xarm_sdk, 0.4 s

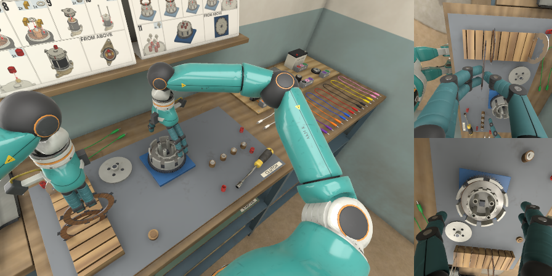R 577 -104 141, -1 -1 -100, -97 -23 2, 126, tips 0 -75 145, 12 74 146, -12 74 147. L 454 171 228, 0 0 -100, 100 0 0, 0, tips 0 8 145, 12 -7 146, -12 -8 146. Base. Camera 130 133 692, 50 -47 -73, -60 -79 9
right.set_servo_cartesian([577.4, -104.1, 140.6, 179.1, -0.2, -76.7])
right.set_gripper_position(850)
right.move_thumb(0.0, -75.4, 145.0)
right.move_index(11.5, 74.5, 146.4)
right.move_middle(-11.5, 74.0, 146.6)
left.set_servo_cartesian([454.3, 170.6, 228.3, -180.0, -0.1, 90.1])
left.set_gripper_position(0)
left.move_thumb(0.0, 7.9, 145.1)
left.move_index(11.5, -7.4, 146.5)
left.move_middle(-11.5, -8.3, 145.9)
base.move(0.0, 0.0, 0.0)

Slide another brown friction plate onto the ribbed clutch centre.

right.set_servo_cartesian([577.4, -104.1, 140.6, 179.1, -0.1, -76.7])
right.set_gripper_position(848)
right.move_thumb(0.0, -75.3, 145.1)
right.move_index(11.5, 74.3, 146.5)
right.move_middle(-11.5, 73.8, 146.7)
left.set_servo_cartesian([472.2, 135.6, 251.6, -186.4, 4.8, 76.1])
left.move_thumb(0.0, -0.3, 141.6)
left.move_index(11.5, -0.6, 143.7)
left.move_middle(-11.5, -2.9, 143.5)
